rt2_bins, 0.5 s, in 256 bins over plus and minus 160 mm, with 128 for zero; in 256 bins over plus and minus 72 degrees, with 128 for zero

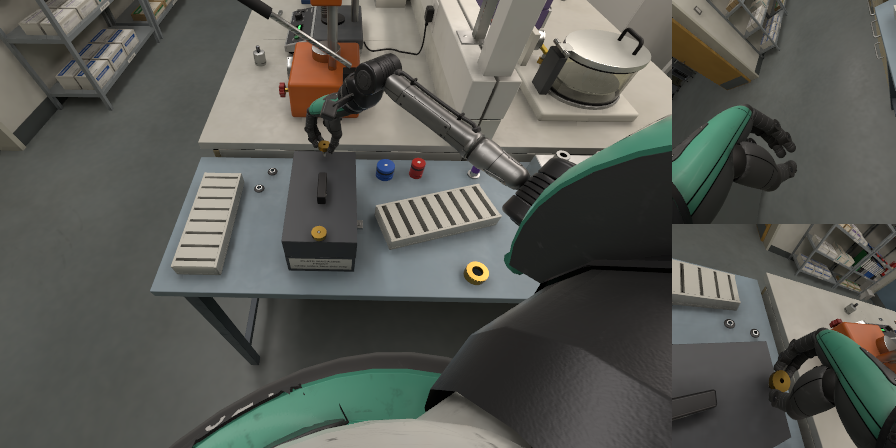R 565 -280 154, 0 3 -100, 94 35 1, 21, tips 15 29 124, 24 65 125, 6 64 126, -11 43 56, -22 41 51. L 362 429 278, 1 1 -100, -100 0 -1, 9, tips 14 -35 124, 23 -59 126, 6 -59 125, -10 -41 66, -21 -40 59. Base. Head -29 54. Camera 64 -35 630, 51 -28 -81, -48 -88 0

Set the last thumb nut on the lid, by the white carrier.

0 129 129 125 128 128 128 241 128 128 128 128 128 128 128 128 128 128 128 128 128 128 128 128 128 128 128 128 128 233 128 128 128 128 128 128 128 128 128 128 128 128 128 128 128 128 128 128 128 128
